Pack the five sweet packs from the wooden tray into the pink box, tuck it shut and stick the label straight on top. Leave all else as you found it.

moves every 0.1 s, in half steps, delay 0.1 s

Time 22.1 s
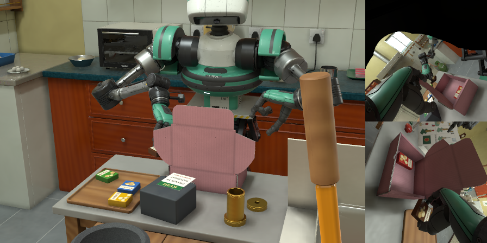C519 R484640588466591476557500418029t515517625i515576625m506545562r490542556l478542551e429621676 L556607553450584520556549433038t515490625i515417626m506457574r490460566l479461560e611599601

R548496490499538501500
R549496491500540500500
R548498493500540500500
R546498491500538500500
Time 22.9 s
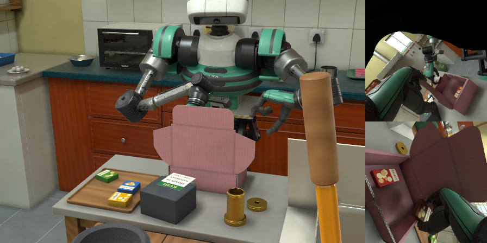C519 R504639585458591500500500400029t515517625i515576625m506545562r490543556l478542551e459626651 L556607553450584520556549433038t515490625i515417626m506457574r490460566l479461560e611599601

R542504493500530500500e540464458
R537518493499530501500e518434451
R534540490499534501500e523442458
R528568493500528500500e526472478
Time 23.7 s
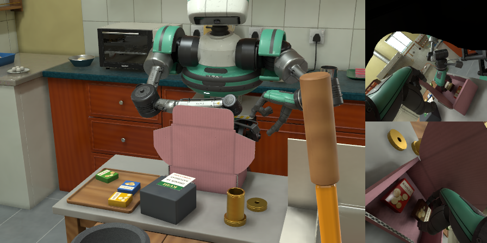C519 R515657583459590514468500405029t515517625i515576625m506545562r490543556l478542551e469618642 L556607553450584520556549433038t515490625i515417626m506457574r490460566l479461560e611599601

hold
hold
hold
hold
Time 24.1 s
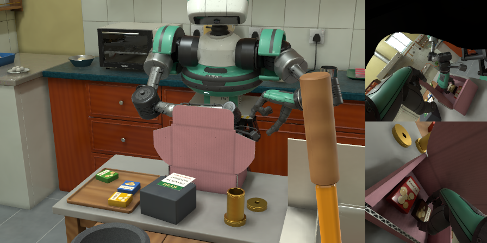C519 R515661582460591514468500405029t515517625i515576625m506545562r490543556l478542551e469619643 L556607553450584520556549433038t515490625i515417626m506457574r490460566l479461560e611599601

hold
hold
R499498501
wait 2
R501498501
hold
Rt500509499i501492499
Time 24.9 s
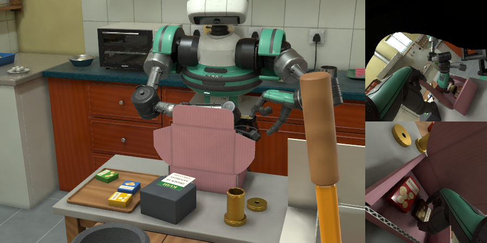C519 R515661583460591514468500405029t515516625i515577625m506545562r490543556l478542551e469619643 L556607553450584520556549433038t515490625i515417626m506457574r490460566l479461560e611599601

R500498500t500503500i500497500
Rt500499500i500501500
Rt500499500i500501500
Rt500498500i500502500
Rt500498500i500502500
Rt500494500i500505500m500500502r500499501l500499501
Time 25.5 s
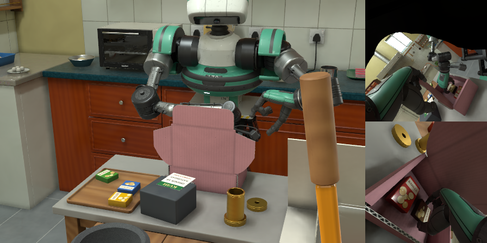C519 R515661583460591514468500405033t515514625i515579625m506545562r490543556l478542551e469619643 L556607553450584520556549433038t515490625i515417626m506457574r490460566l479461560e611599601

Rt500492500i500508500m500499506r500499502l500500503
Rm500498507r500498506l500499504
Rm500499507r500499504l501498506
Rm500500506r500499507
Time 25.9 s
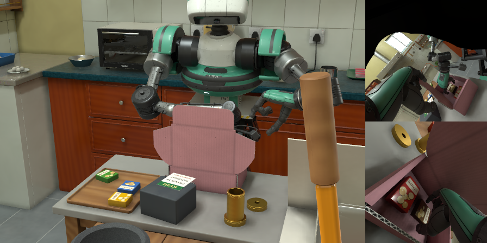C519 R515661583460591514468500405042t515507625i515586625m506543568r490542559l478541554e469619643 L556607553450584520556549433038t515490625i515417626m506457574r490460566l479461560e611599601

Rl501500502
R500494500r500499503l500500502
R500470500m500500501r500500502
R499440501
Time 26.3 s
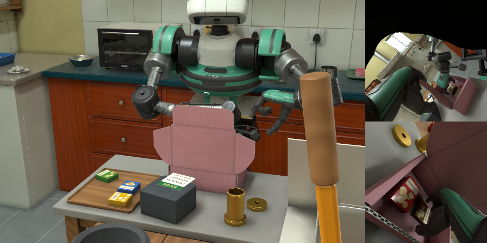C519 R515661583460591514468500405044t515506625i515587625m506543574r490540565l478540558e469619643 L556607553450584520556549433038t515490625i515417626m506457574r490460566l479461560e611599601

R492412503499502499500l501499501e487464485
R479402505497504494500e462434479
R444424516492506485500e415426495
R409456527489508476500e375442528
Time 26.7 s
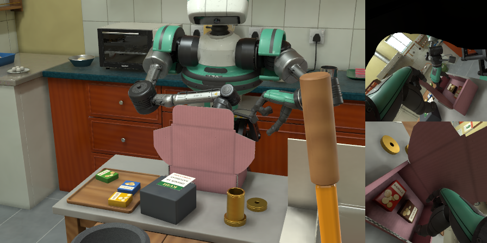C519 R513645583462591513467499406044t515506625i515587625m506543574r490540566l479539560e465611640 L556607553450584520556549433038t515490625i515417626m506457574r490460566l479461560e611599601

R388484535486512471500e361478564
R382496538486514468500e369502591
R382504535486512468500e379512612
R384504531485512469500e391504626
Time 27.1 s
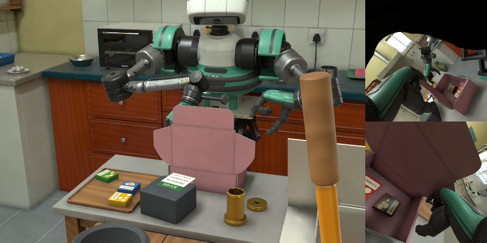C519 R493639589481598505460497408044t515506625i515587625m506543574r490540566l479539560e439605651 L556607553450584520556549433038t515490625i515417626m506457574r490460566l479461560e611599601

R382508527483512468500e409504636
R382512521485512467500
R383514503485512467500
R385516483483514468500
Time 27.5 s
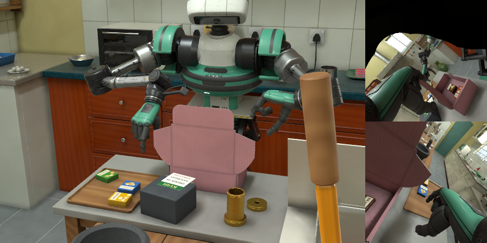C519 R467641595507599493451497413044t515506625i515587625m506543574r490540566l479539560e417604685 L556607553450584520556549433038t515490625i515417626m506457574r490460566l479461560e611599601

R388518467483514468500
R394522458485512469500
R408534461486510474500
R428546469488508481500
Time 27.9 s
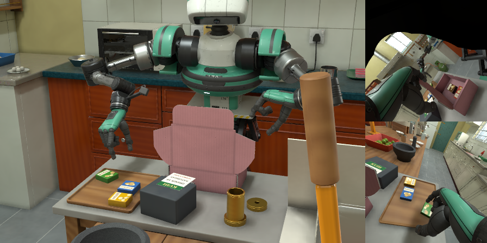C519 R445645588528594480443499418044t515506625i515587625m506543574r490540566l479539560e414602698 L556607553450584520556549433038t515490625i515417626m506457574r490460566l479461560e611599601

R460536482492506488500
R486518492
hold
hold
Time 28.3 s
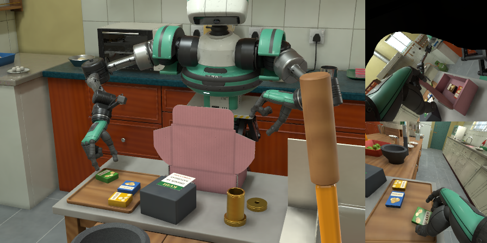C519 R438651584534591475441500419044t515506625i515587625m506543574r490540566l479539560e414603699 L556607553450584520556549433038t515490625i515417626m506457574r490460566l479461560e611599601

hold
hold
hold
R500524500
R501546499
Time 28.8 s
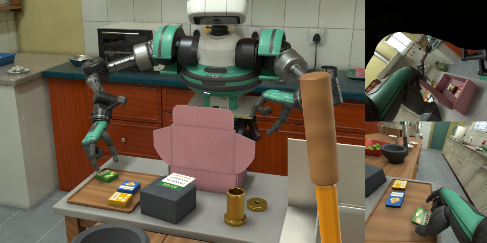C519 R438651584534591475441500420044t515506625i515587625m506543574r490540566l479539560e414603699 L556607553450584520556549433038t515490625i515417626m506457574r490460566l479461560e611599601

R501550499
R500534500
R499518501
hold
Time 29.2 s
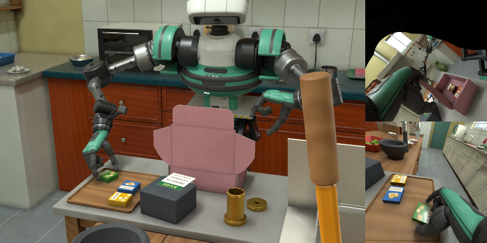C519 R438660584534591475441500420044t515506625i515587625m506543574r490540566l479539560e415606698 L556607553450584520556549433038t515490625i515417626m506457574r490460566l479461560e611599601

R501500501
hold
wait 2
Rt500504500i500494500
Rt500510500i500488500
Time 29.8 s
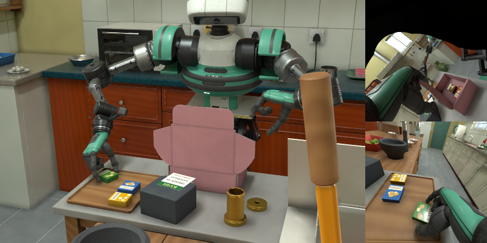C519 R438661584534591475441500420044t515506625i515587625m506543574r490540566l479539560e415606698 L556607553450584520556549433038t515490625i515417626m506457574r490460566l479461560e611599601

Rt500510500i500488500
Rt500509500i500495500
Rt500499500
Rt500501499i500495499r500500499l500500499
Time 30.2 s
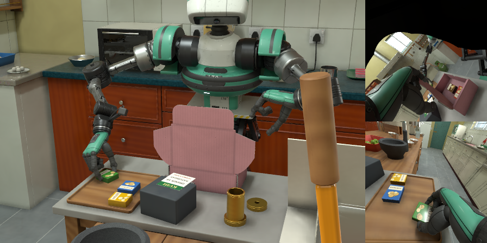C519 R438661584534591475441500420030t515515625i515577625m506543574r490540566l479539560e415606698 L556607553450584520556549433038t515490625i515417626m506457574r490460566l479461560e611599601

Rt501505499i501490499m500500497r500500497l500500498
Rt501510499i501489499l501500497
R500482500m500500497r500500497e494486500
R500452500t501514498i501488498m500500497r500500497l501501497
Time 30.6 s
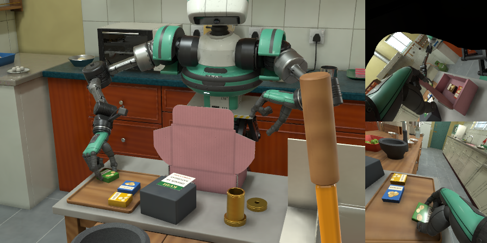C519 R438661584534591475441500420030t515514624i515574625m506543571r490540564l479539557e415606698 L556607553450584520556549433038t515490625i515417626m506457574r490460566l479461560e611599601

R516432507500498500500m500500497r500500497
R545430522500494500500m500500497r500500497l500500498
R572442537500492500500t500512499i501487498m500500497r500500497l500500498
R588458544500492500500
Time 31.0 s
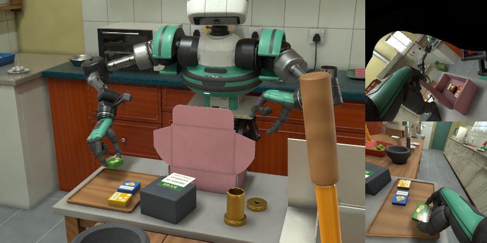C519 R444648587534591476443500418029t515515624i515574625m506543568r490540560l479539555e413602699 L556607553450584520556549433038t515490625i515417626m506457574r490460566l479461560e611599601

R598470542500490500500m500500497r500501497l500501498
R600476533500490500500
R604480518500490500500
R608484499501490499500m500501498r500501499l500501499e518530440
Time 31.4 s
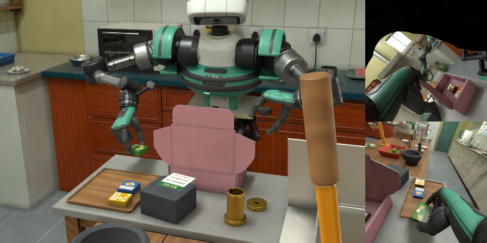C519 R465642595536591478448500415029t515514624i515574626m506543564r490541557l478540552e413602700 L556607553450584520556549433038t515490625i515417626m506457574r490460566l479461560e611599601

R608488483501490499500e526534423
R607490476500488500500
R607494474500490500500m500501500r500501499l500501499
R605494469499490499500
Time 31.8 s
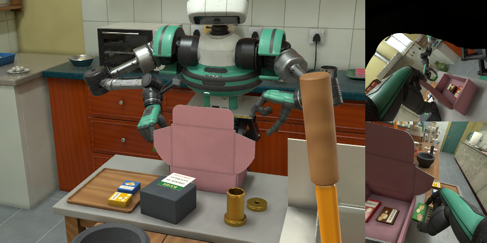C519 R487640591537591481455500411030t515514624i515574626m506544563r490542557l478541551e419609685 L556607553450584520556549433038t515490625i515417626m506457574r490460566l479461560e611599601

R606498468499490499500
R605498467500490500500e562520416
R605498467500490500500e568512418
R605498467500490500500e572508425
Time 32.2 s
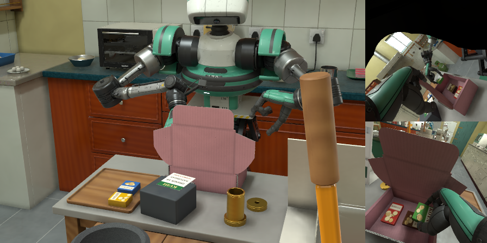C519 R509639584539591484461500408030t515514624i515574626m506545563r490542556l478542551e431615666 L556607553450584520556549433038t515490625i515417626m506457574r490460566l479461560e611599601

R604506468499492499500e574508435
R598518468499492499500
R574544476499494499500
R539570487500496500500
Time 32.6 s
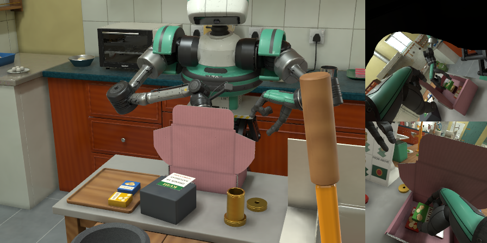C519 R531643577540591486467500406030t515514624i515574626m506545563r490542556l478542551e449618651 L556607553450584520556549433038t515490625i515417626m506457574r490460566l479461560e611599601

R513578498
R499556501
R497530503e496506507
R497512500
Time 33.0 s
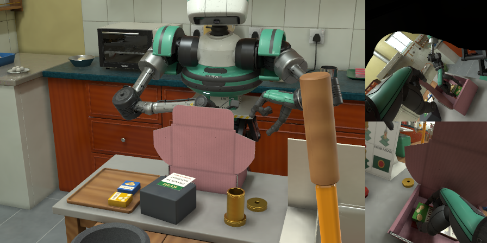C519 R533655576540591487468501405030t515514624i515574626m506545563r490542556l478542551e451623653 L556607553450584520556549433038t515490625i515417626m506457574r490460566l479461560e611599601

R500502500
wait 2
Rt500507499i501494499
Rt500501500i500499500
Rt500499500i500501500
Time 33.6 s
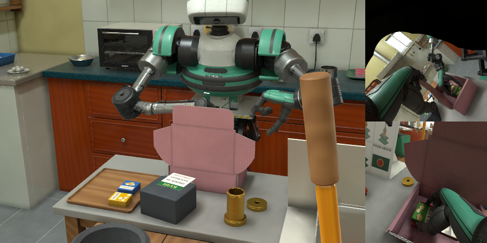C519 R533656576540591487468500405031t515514624i515574626m506545563r490542556l478542551e450622653 L556607553450584520556549433038t515490625i515417626m506457574r490460566l479461560e611599601

Rt500498500i500501500
Rt500498500i500502500
Rt500497500i500502500
Rt500493500i500510500m500499504r500500503l501498503
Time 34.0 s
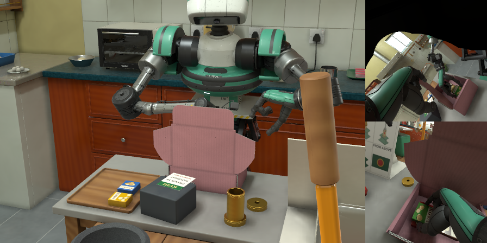C519 R533656576540591487468500405034t515512624i514576626m506545563r490542556l478542551e450622653 L556607553450584520556549433038t515490625i515417626m506457574r490460566l479461560e611599601

Rt500492500i500512500m500500506r500499504l500499503
Rt500496500m500500506r500497504l501498506
Rm500500506r500499505l500499504
Rm500499505l500500503
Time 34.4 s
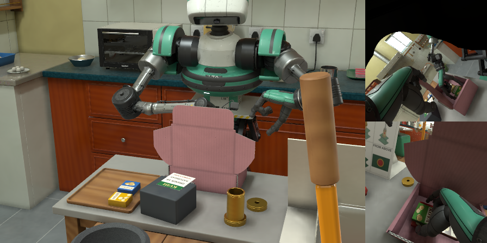C519 R533656576540591487468500405047t514504625i514588626m506545569r490541560l478540554e450622653 L556607553450584520556549433038t515490625i515417626m506457574r490460566l479461560e611599601

Rm500499504r500500504l500500502
R500484500
R500456500
R490432502497496503500r500500501l500500501
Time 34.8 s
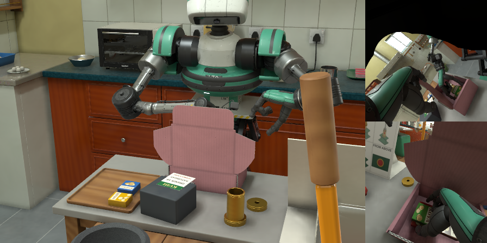C519 R533655576540591487468501405046t515505624i514589626m506544574r490540565l478540558e450622653 L556607553450584520556549433038t515490625i515417626m506457574r490460566l479461560e611599601

R473420508497490506500
R450432516495482512500l501499501
R429462524492474514500e429464532
R416488528491470516500e418468552
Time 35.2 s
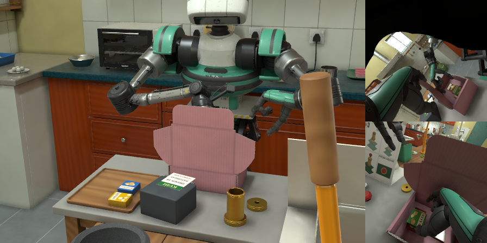C519 R528641578537592487474497403046t515505624i514589626m506544574r490540566l478539559e445616653 L556607553450584520556549433038t515490625i515417626m506457574r490460566l479461560e611599601

R412498530492468517500
R413498529491468519500
R413500529491468519500
R413500529491468519500
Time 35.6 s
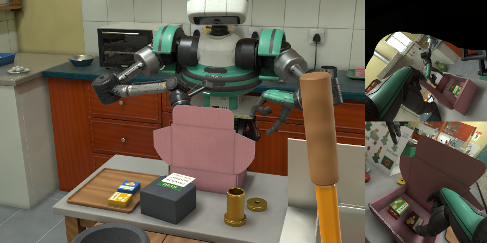C519 R507639585526596488500487401046t515505624i514589626m506544574r490540566l479539559e426609669 L556607553450584520556549433038t515490625i515417626m506457574r490460566l479461560e611599601

R410500529491468519500
R412500527491466519500e453456577
R412504524492466517500e460456575
R412506524492468517500
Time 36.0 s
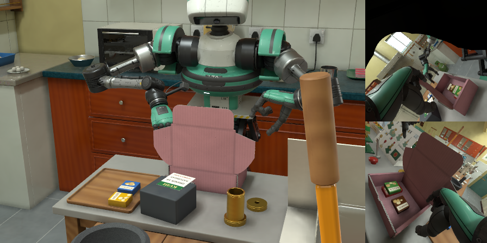C519 R491639590517598487522483404046t515505624i514589626m506544574r490540566l479539559e418603681 L556607553450584520556549433038t515490625i515417626m506457574r490460566l479461560e611599601

R412506522491468519500
R417504513491468519500
R425506498491468519500
R441504475491466519500
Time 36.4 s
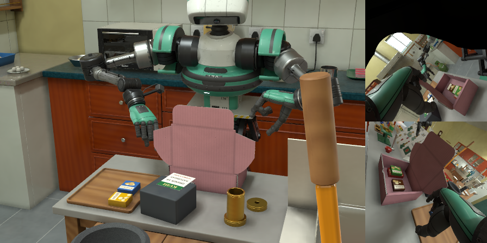C519 R472640594508598483546482413046t515505624i514589626m506544574r490540566l479539559e413596695 L556607553450584520556549433038t515490625i515417626m506457574r490460566l479461560e611599601

R461502448491466519500
R476500426491466519500
R483500416491468519500
R484500411488468519500e527510418
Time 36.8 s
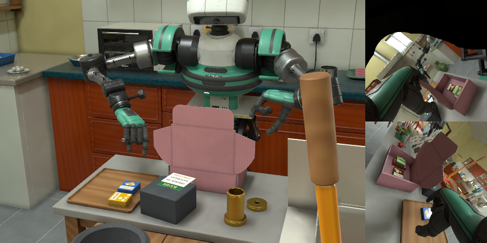C519 R462641585499597478567484428046t515505624i514589626m506544574r490540566l479539559e414597689 L556607553450584520556549433038t515490625i515417626m506457574r490460566l479461560e611599601

R487500411488468519500
R486498410489468520500
R486498410489468520500
R486500410488468519500
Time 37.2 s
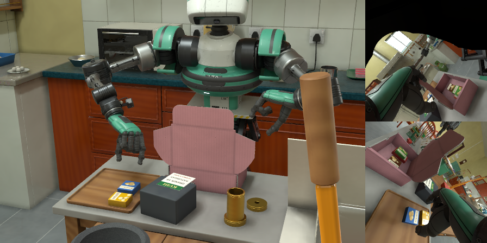C519 R459641566493595470584490446046t515505624i514589626m506544574r490540566l479539559e421599672 L556607553450584520556549433038t515490625i515417626m506457574r490460566l479461560e611599601

R483504410488468519500
R485522426491474516500
R491552454495484512500
R494560478496492507500
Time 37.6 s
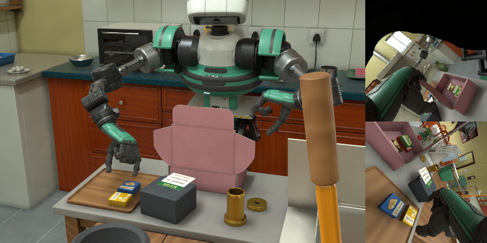C519 R456642548489592462594497466046t515505624i514589626m506544574r490540566l479539559e434600654 L556607553450584520556549433038t515490625i515417626m506457574r490460566l479461560e611599601

R497536492
R497510497
hold
hold
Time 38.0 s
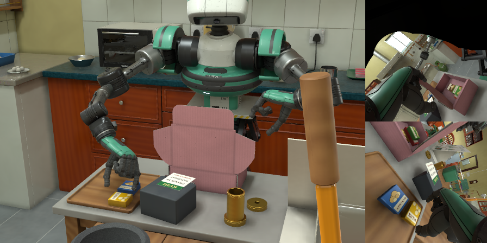C519 R455650544488591460595500470046t515505624i514589626m506544574r490540566l479539559e438602651 L556607553450584520556549433038t515490625i515417626m506457574r490460566l479461560e611599601

hold
R500524503
R499546504e504514501
R499550504e506514500
